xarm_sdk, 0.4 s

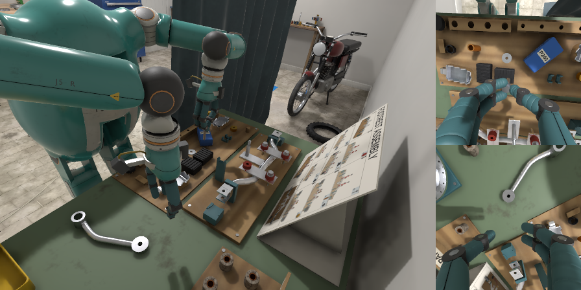R 521 -173 968, 0 1 -100, -90 44 0, 43, tips 0 -31 146, 12 29 146, -12 29 147. L 404 128 967, -1 -7 -100, -1 100 -7, 2, tips 0 10 145, 12 -9 146, -12 -9 146. Base. Camera 762 -406 1346, -41 71 -57, 83 55 9
right.set_servo_cartesian([520.8, -172.6, 968.2, 179.7, 0.3, -116.1])
right.set_gripper_position(290)
right.move_thumb(0.0, -30.7, 145.8)
right.move_index(11.5, 29.4, 146.2)
right.move_middle(-11.5, 29.5, 146.6)
left.set_servo_cartesian([403.8, 128.2, 966.8, -175.9, -0.7, -179.4])
left.set_gripper_position(13)
left.move_thumb(0.0, 9.8, 144.8)
left.move_index(11.5, -9.4, 146.0)
left.move_middle(-11.5, -9.1, 145.9)
base.move(0.0, 0.0, 0.0)

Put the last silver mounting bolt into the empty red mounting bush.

right.set_servo_cartesian([520.8, -172.6, 968.4, 179.7, 0.3, -116.1])
right.set_gripper_position(291)
right.move_thumb(0.0, -30.6, 145.9)
right.move_index(11.5, 29.2, 146.2)
right.move_middle(-11.5, 29.4, 146.6)
left.set_servo_cartesian([493.8, 111.1, 988.6, -176.0, 0.0, -179.4])
left.set_gripper_position(0)
left.move_thumb(0.0, 2.8, 141.8)
left.move_index(11.5, -3.5, 144.2)
left.move_middle(-11.5, -3.2, 143.9)
base.move(0.0, -0.1, 0.0)
